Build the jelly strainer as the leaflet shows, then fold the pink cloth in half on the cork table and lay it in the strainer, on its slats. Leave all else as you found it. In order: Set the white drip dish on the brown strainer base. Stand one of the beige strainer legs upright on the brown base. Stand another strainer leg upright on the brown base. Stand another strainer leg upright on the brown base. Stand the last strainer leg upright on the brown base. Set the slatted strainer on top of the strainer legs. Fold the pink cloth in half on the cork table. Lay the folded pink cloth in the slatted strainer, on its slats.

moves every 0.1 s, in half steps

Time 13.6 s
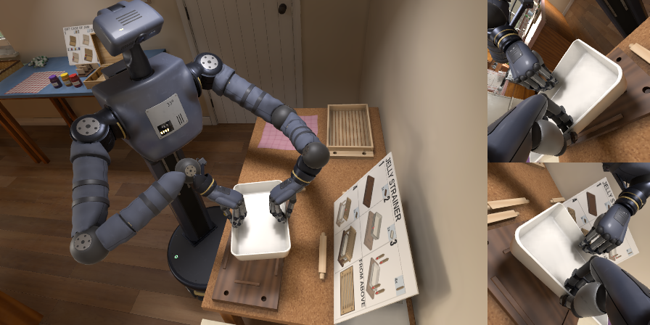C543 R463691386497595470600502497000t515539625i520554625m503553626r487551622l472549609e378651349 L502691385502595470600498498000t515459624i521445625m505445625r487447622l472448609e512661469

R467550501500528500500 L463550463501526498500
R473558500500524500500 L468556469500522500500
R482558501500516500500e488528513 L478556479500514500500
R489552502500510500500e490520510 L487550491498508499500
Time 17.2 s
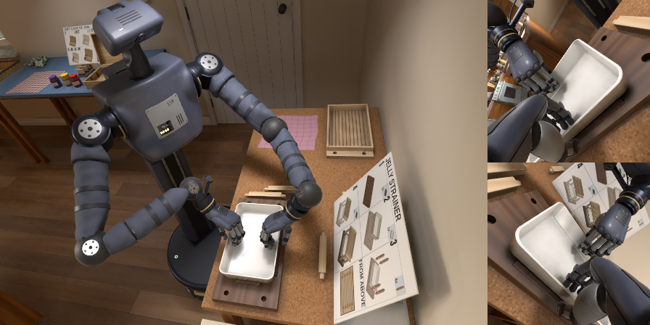C543 R456713385492596472598502479023t515528624i521565625m504566625r487567622l473568609e372662354 L495713377497596471598497480023t515472624i521435625m504434625r487434622l473432609e503664458

R500486500t500495500i500506500m500505500r500505500l500506500 L500488500
R500472500 L500472500
R500450500l500504500 L500448500
R499430502t500498500 L499430502
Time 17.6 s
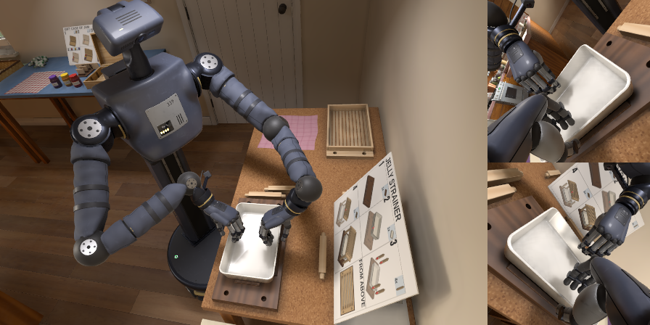C543 R456705385493596472598501479033t515523624i521571625m504571625r487571622l473574609e373661353 L495704377497596471598497480023t515472624i521435625m504434625r487434622l473432609e504662458

R499418502e519462481 L500420500e523468499
R499424502 L502424501e527460500
R500442500 L502442501e520466500
R502464501 L500464500e511480498
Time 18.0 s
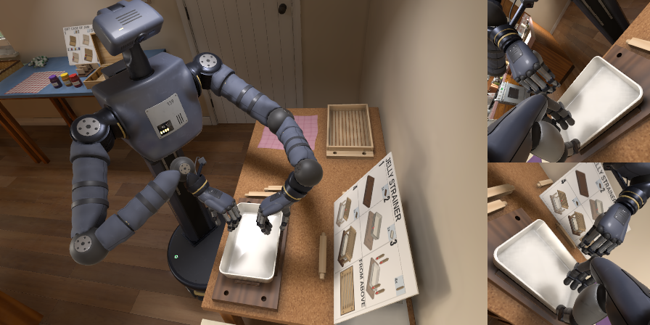C543 R456690385493596472598501479034t515523624i521571625m504571625r487571622l473574609e376653350 L495690377498596471598497481023t515472624i521435625m504434625r487434622l473432609e509655458

R500482500 L498484499
hold
hold
hold
B500500501
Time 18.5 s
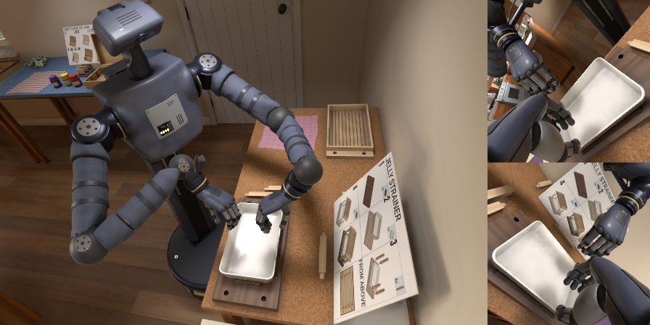C543 R456689385492596472598502479034t515523624i521571625m504571625r487571622l473574609e377652349 L495689377497596471598497480023t515472624i521435625m504434625r487434622l473432609e509654458

B500500510
B500500526
R503500502 L502500504 B500500544
B500500556
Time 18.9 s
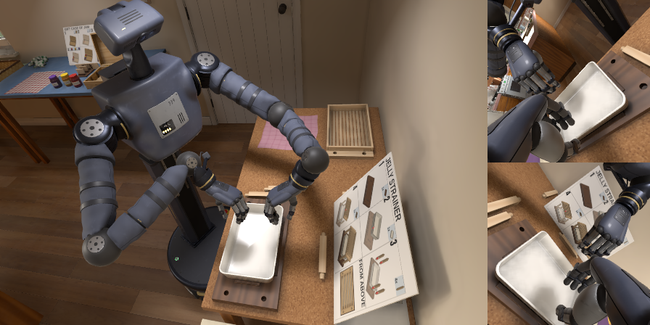C543 R464689391495596471599501488034t515523624i521571625m504571625r487571622l473574609e386653348 L504689387500596471599497490023t515472624i521435625m504434625r487434622l473432609e510654467

R504500505 L504500505 B500500562
B500500562
R498500499500498500500 L500498500 B500500555
L498498499 B500500542
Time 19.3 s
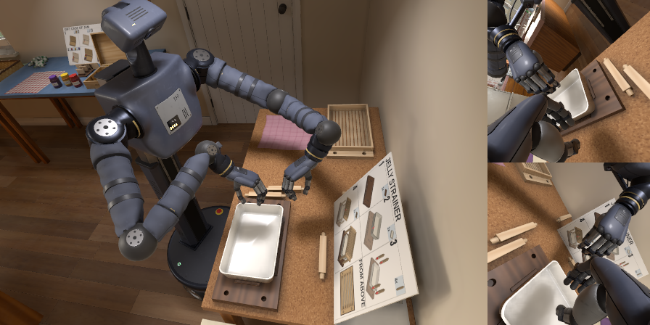C543 R478689406500596471600502507034t515523624i521571625m504571625r487571622l473574609e409653349 L518689408505596471600497507023t515472624i521435625m504434625r487434622l473432609e510654488

R498500499500500500500 B500500525
R498500499 L498500496
R498500496 L496500495
hold
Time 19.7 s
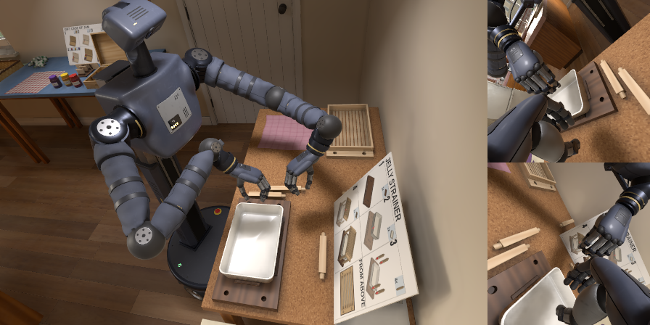C543 R480689407501596471600502509034t515523624i521571625m504571625r487571622l473574609e415652350 L519689411506596471599497510023t515472624i521435625m504434625r487434622l473432609e509654493

hold
hold
hold
hold
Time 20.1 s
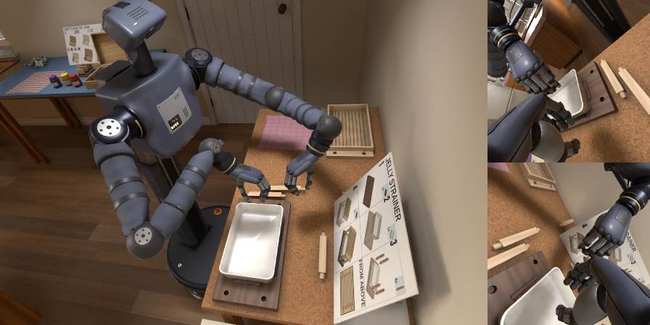C543 R480689408501596471600502509034t515523624i521571625m504571625r487571622l473574609e414652350 L519689411506596471599497510023t515472624i521435625m504434625r487434622l473432609e509654493

L500500500
hold
hold
R510504493498502499500 L502496511500494500500
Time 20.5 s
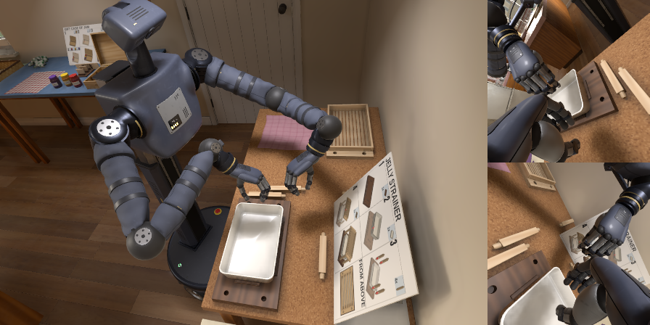C543 R480689407501596471600502509034t515523624i521571625m504571625r487571622l473574609e414652350 L519689411506596472599497511023t515472624i521435625m504434625r487434622l473432609e509654493

R525508483497504500500 L503490522500486503500
R544514470494508501500 L508482540502474504500
R562518459493510500500 L511474556502464507500
R575524449493512500500 L512470568504458508500
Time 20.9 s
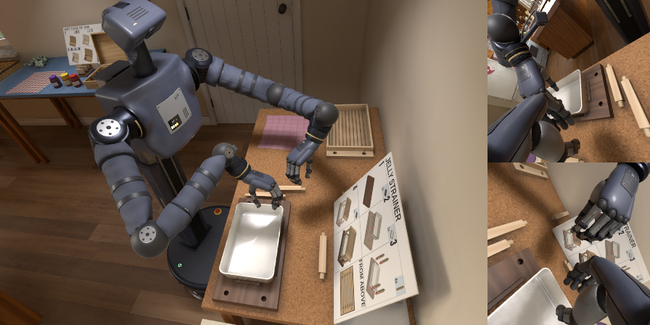C543 R491693400499594467600502503034t515523624i521571625m504571625r487571622l473574609e417653351 L521684421509596475595500532023t515472624i521434625m504434625r487434622l473432609e511657504

R582526443491514498500e529496514 L511468576504454508500
R584526440490514497500e535494516 L513466577503450510500
R585526438490514497500 L514464575503450510500
R585528438490514500500 L514466575503452510500
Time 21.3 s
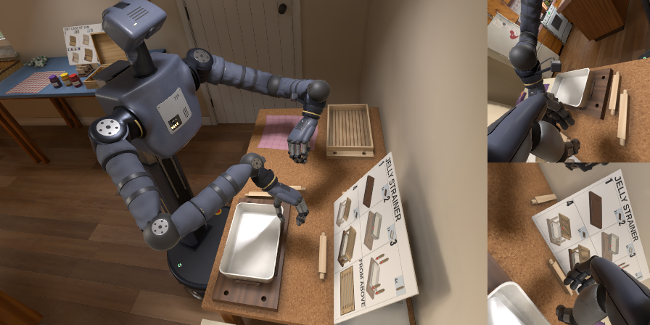C543 R509699387495592461600502491034t515523624i521571625m504571625r487571622l473574609e424652355 L524677438511597481576504564023t515472624i521434625m504434625r487434622l473432609e510659524

R586528441491514498500 L513466577504452508500
R582528443490514497500 L513466577504452508500
R575530449490512497500e546498539 L516464576503450510500
R558534458492510497500e537500534 L516466576504450511500
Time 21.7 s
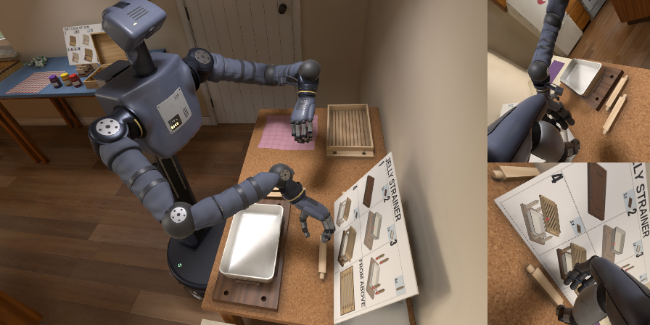C543 R527705375491589455598501481034t515523624i521571625m504571625r487572622l473574609e434653363 L527669455511599487547506588023t515472624i521434625m504434625r487434622l473432609e507656544

R539534471495506496500 L513466577506452509500
R519530487 L511466576504452508500
R505522496498500499500 L514464575504452508500
R500512500 L514466575504452508500
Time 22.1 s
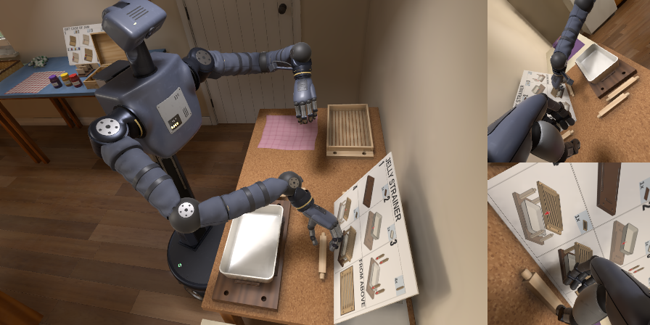C543 R530711372490588454598500479034t515523624i521571625m504571625r487572622l473574609e438654368 L530662472508599494511505599023t515472624i521434625m504434625r487434622l473432609e501649561

L514466575504450508500
L515466578504450508500
L514466575504452508500e455424571
L513468569504456508500
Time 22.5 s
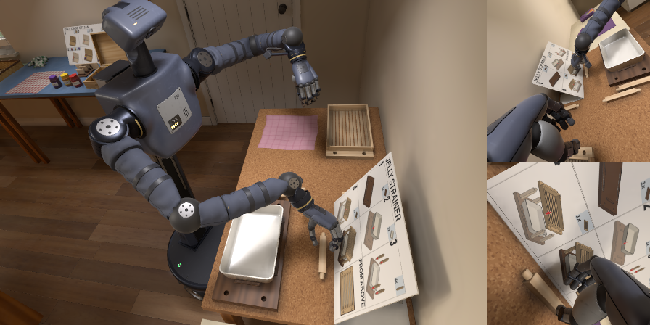C543 R530712372490588454598500480034t515523624i521571625m504571625r487572622l473574609e438655368 L532654489504600498474502597023t515472624i521434625m504434625r487434622l473432609e492635577

L511472563504460508500
L508480546502472507500
L507488528500482503500
R500500500 L503494512
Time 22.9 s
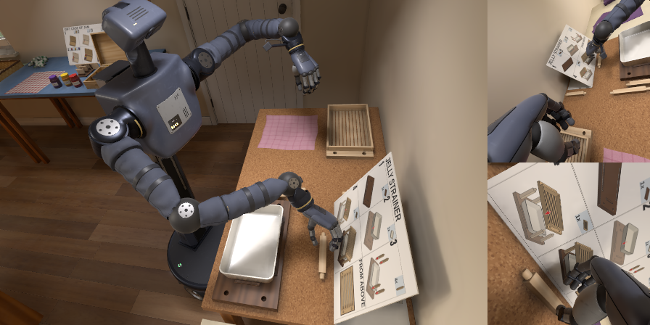C543 R530711372490588454598500480034t515523624i521571625m504571625r487572622l473574609e438655368 L534650498500600500456500590023t515472624i521435625m504434625r487434622l473432609e483620585

hold
L500500500
hold
R500502500
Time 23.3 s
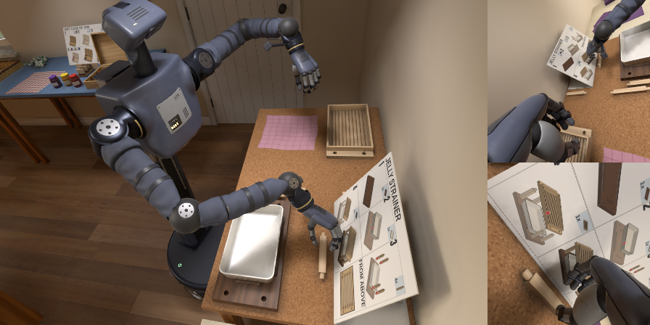C543 R530711372490588454598500480034t515523624i521571625m504571625r487572622l473574609e438655367 L534650498500600500456500590023t515472624i521434625m504434625r487434622l473432609e483619586

R500514500
R500528500
R500540500
R498546499
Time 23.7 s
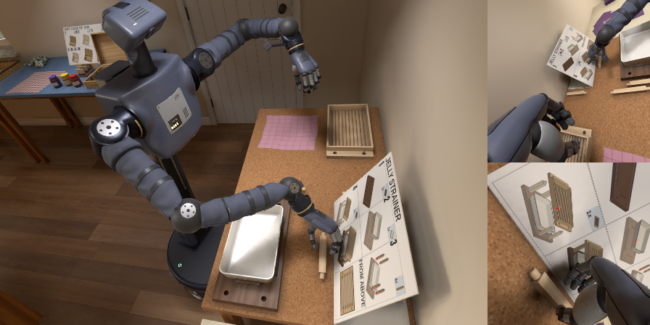C543 R530718372490588454598500479034t515523624i521571625m504571625r487572622l473574609e438657369 L534650498500600500456500590023t515472624i521435625m504434625r487434622l473432609e483619586

R499538502
R499526502
hold
R500504500
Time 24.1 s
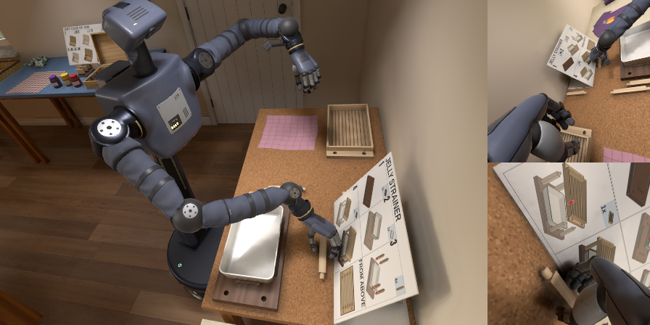C543 R530723372490588454598500480034t515523624i521571625m504571625r487572622l473574609e438660371 L534650498500600500456500590023t515472624i521435625m504434625r487434622l473432609e483619586

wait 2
Rt500504500i500496500m500496500r500495500l500496500
Rt500505500m500495500r500494500l500495500
Rt500505500i500496500m500495500r500494500
Rt500504500i500496500m500495500r500494500l500495500
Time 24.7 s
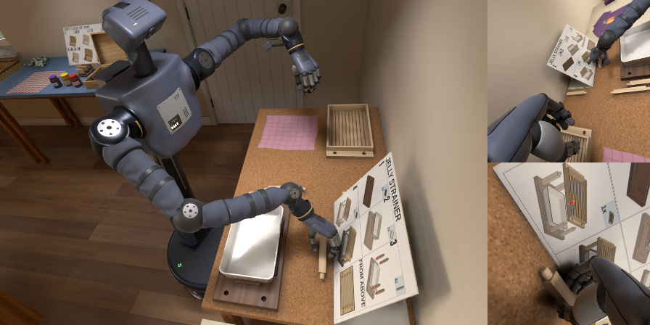C543 R530723372490588454598500480025t515527624i521567625m504566625r487566622l472569609e438660371 L534650498500600500456500590023t515472624i521435625m504434625r487434622l473432609e483619586

Rt500504500i500496500m500495500r500494500l500495500
Rt500504500i500496500m500495500r500494500l500495500
Rt500499500i500495500m500500499r500494500l500495500
Ri500495500m500501500r500494500l500495500
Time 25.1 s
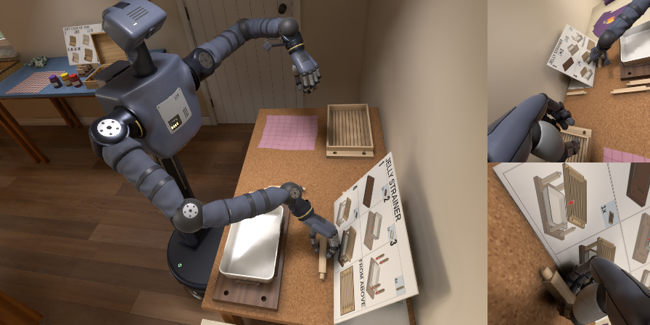C543 R530723372490588454598500480020t515528625i521563626m504563626r487559622l472563609e438660371 L534650498500600500456500590023t515472624i521435625m504434625r487434622l473432609e483619586

Rt500506498i500499499m500498499r500499500
Rt501515496i499497498m500495499
Rt502522493i499493497m500493498
Rt502521494i499490497
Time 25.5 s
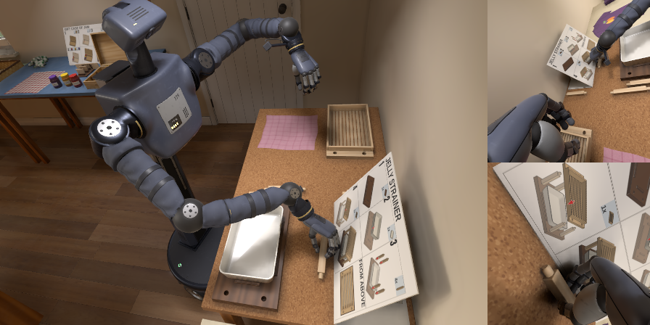C543 R530723372490588454598500480017t516531624i521564625m504563625r487558622l472560609e438660371 L534650498500600500456500590023t515472624i521435625m504434625r487434622l473432609e483619586

Rt501518495i500489497r501499499
Rm501493497
Rm501492497r500498499
Rr500497499
hold
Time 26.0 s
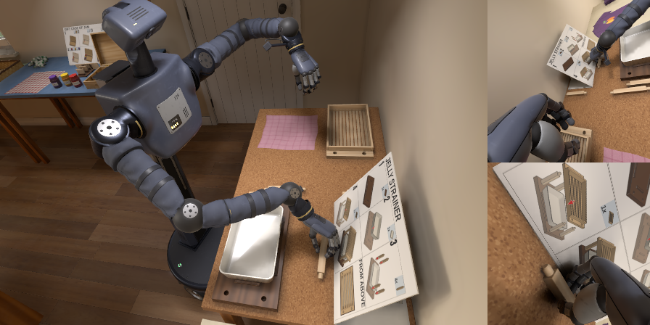C543 R530723372490588454598500480017t516531624i521563625m504562625r487557622l472560609e438660371 L534650498500600500456500590023t515472624i521435625m504434625r487434622l473432609e483619586

R498498499
R498492499
R500482497
R502464487506500499500e497478480
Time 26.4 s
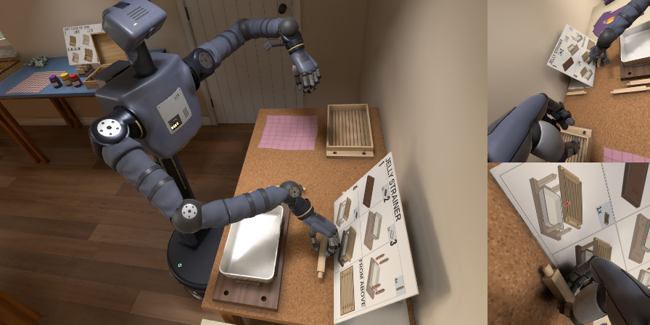C543 R530720372491588454598500480017t516531624i521563625m504562625r487557622l472560609e437659371 L534650498500600500456500590023t515472624i521435625m504434625r487434622l473432609e483619586

R501450471512500497500t500519494r500499500e488470466
R500446443524500495500
R499452417536500492500
R496460400544500490500
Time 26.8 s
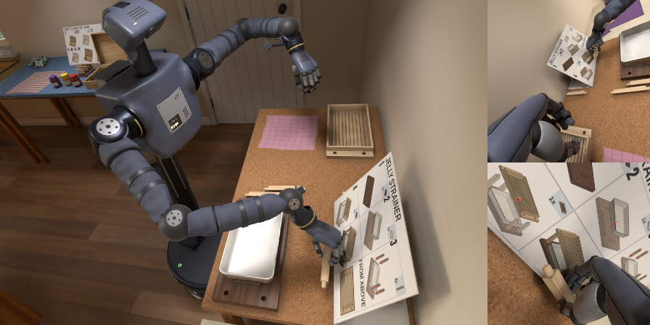C543 R531710359494596474598500480017t516531624i521563625m504562625r487557622l472560609e432653361 L534650498500600500456500590023t515472624i521435625m504434625r487434622l473432609e483619586

R491466394550502490500
R483468398551502488500
R476470408552500486500
R464472421551500488500
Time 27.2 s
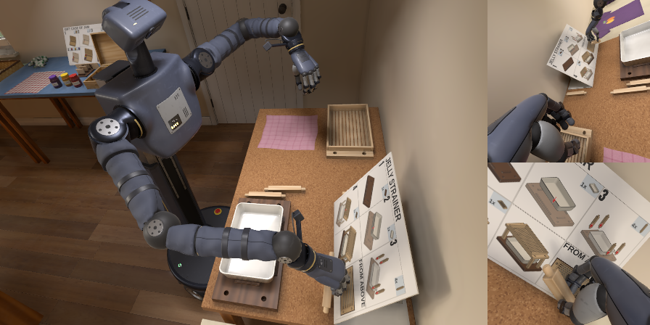C543 R527703339502599512598500479017t516531624i521563625m504562625r487557622l472560609e425650354 L534650498500600500456500590023t515472624i521435625m504434625r487434622l473432609e483619586

R451472434551500488500
R440474451551500488500t499518494r500500499
R429474465551500488500
R417476481552500486500
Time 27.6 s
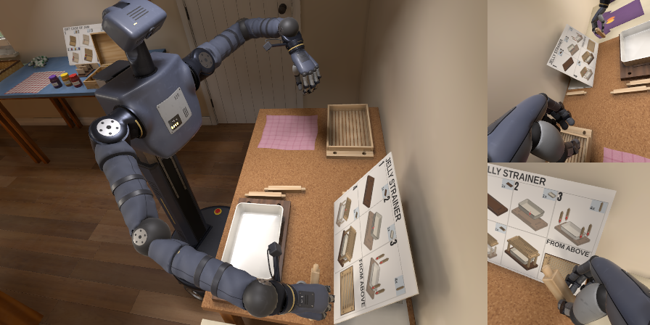C543 R514697330511587549598500479017t515531624i521563625m504562625r487558621l472560609e418651351 L534650498500600500456500590023t515472624i521434625m504434625r487434622l473432609e483619586

R407476491552500486500r501498499
R396476503551500488500e411526479
R392478512550498490500e405524484
R398488517546498492500
